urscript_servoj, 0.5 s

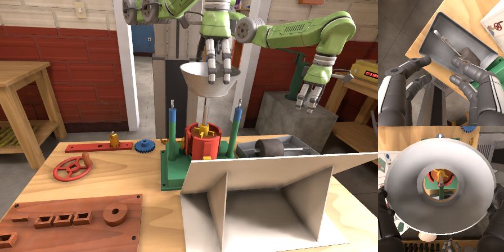R joints -29 14 68 33 114 155 -38, 526 46 350, 0 0 -100, -100 -1 0, 126, tips 18 -89 137, 18 88 137, -18 88 137, -18 -90 136. L joints 31 -7 71 38 135 128 -126, 473 431 220, 0 0 -100, 65 -76 0, 33, tips 19 25 147, 18 -25 147, -18 -24 147, -18 25 146. Torso joints 795. Base. Camera 1051 -90 490, -85 14 -50, 13 99 5
servoj([-0.5001, 0.2526, 1.1949, 0.5727, 1.9836, 2.7088, -0.6663]) # right
rq_move(0) # right
set_thumb([0.018, -0.089, 0.137]) # right
set_index([0.018, 0.088, 0.137]) # right
set_middle([-0.018, 0.088, 0.137]) # right
set_ring([-0.018, -0.090, 0.136]) # right
servoj([0.5366, -0.1170, 1.2442, 0.6565, 2.3480, 2.2265, -2.1946]) # left
rq_move(187) # left
set_thumb([0.019, 0.025, 0.147]) # left
set_index([0.018, -0.025, 0.147]) # left
set_middle([-0.018, -0.024, 0.147]) # left
set_ring([-0.018, 0.025, 0.146]) # left
set_torso([0.795])
set_base([0.000, 0.000, 0.0000])

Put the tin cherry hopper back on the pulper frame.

servoj([-0.5021, 0.2322, 1.1689, 0.5976, 2.0331, 2.6513, -0.6146]) # right
set_thumb([0.018, -0.076, 0.142]) # right
set_index([0.018, 0.077, 0.142]) # right
set_middle([-0.018, 0.066, 0.146]) # right
set_ring([-0.018, -0.073, 0.144]) # right
set_middle([-0.018, -0.025, 0.146]) # left
set_ring([-0.018, 0.024, 0.147]) # left
